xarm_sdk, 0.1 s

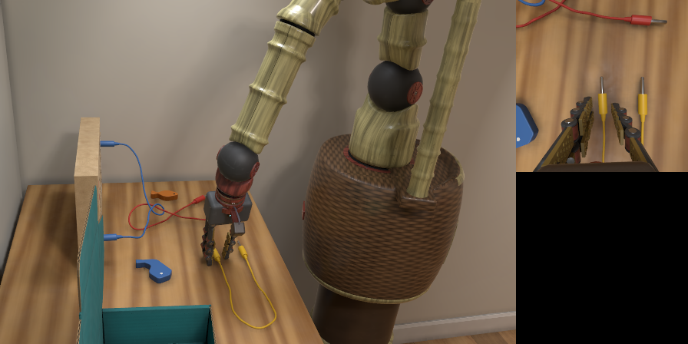R 402 244 25, 12 -23 -97, -90 -43 -1, 32. Camera 302 1241 734, 2 -90 -44, -99 -8 10
arm.set_servo_cartesian([402.4, 244.2, 25.1, -179.5, -14.8, -64.7])
arm.set_gripper_position(203)

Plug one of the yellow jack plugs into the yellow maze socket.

arm.set_servo_cartesian([400.8, 243.0, 22.4, -179.6, -14.8, -64.7])
arm.set_gripper_position(0)
